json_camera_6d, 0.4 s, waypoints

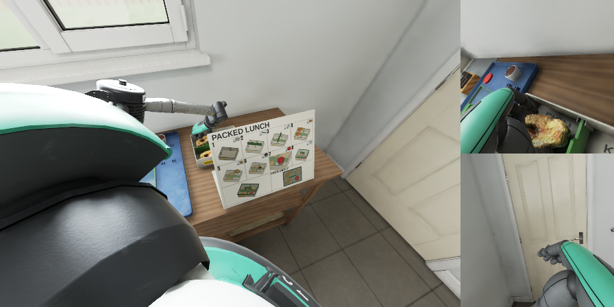R 424 -81 172, 10 -20 97, 95 -28 -16, 96, tips 15 -12 123, 21 106 124, 4 106 125, -13 107 122, -28 104 102. L -138 -71 792, 0 66 75, 96 22 -20, 38, tips 14 -10 125, 15 -81 125, 6 -45 63, -10 -43 57, -22 -41 52. Base. Head 40 48. Camera 1454, -1 -66 -75
{"right": {"position": [0.424, -0.081, 0.172], "rotation": [-0.309, -0.938, -0.160, 0.946, -0.285, -0.155], "gripper": 0.096, "thumb": [0.015, -0.012, 0.123], "index": [0.021, 0.106, 0.124], "middle": [0.004, 0.106, 0.125], "ring": [-0.013, 0.107, 0.122], "little": [-0.028, 0.104, 0.102]}, "left": {"position": [-0.138, -0.071, 0.792], "rotation": [0.295, -0.718, 0.631, 0.956, 0.220, -0.197], "gripper": 0.038, "thumb": [0.014, -0.010, 0.125], "index": [0.015, -0.081, 0.125], "middle": [0.006, -0.045, 0.063], "ring": [-0.010, -0.043, 0.057], "little": [-0.022, -0.041, 0.052]}, "base": [0.000, 0.000, 0.000], "head": [0.699, 0.838]}

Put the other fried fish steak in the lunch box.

{"right": {"position": [0.424, -0.081, 0.172], "rotation": [-0.309, -0.937, -0.162, 0.946, -0.285, -0.156], "gripper": 0.096, "thumb": [0.015, -0.012, 0.123], "index": [0.021, 0.106, 0.124], "middle": [0.004, 0.106, 0.125], "ring": [-0.013, 0.107, 0.122], "little": [-0.028, 0.104, 0.102]}, "left": {"position": [-0.138, -0.059, 0.807], "rotation": [0.294, -0.720, 0.629, 0.956, 0.219, -0.196], "gripper": 0.022, "thumb": [0.014, -0.018, 0.124], "index": [0.016, -0.074, 0.125], "middle": [0.006, -0.044, 0.064], "ring": [-0.010, -0.041, 0.057], "little": [-0.021, -0.041, 0.053]}, "base": [0.000, 0.000, 0.000], "head": [0.699, 0.838]}
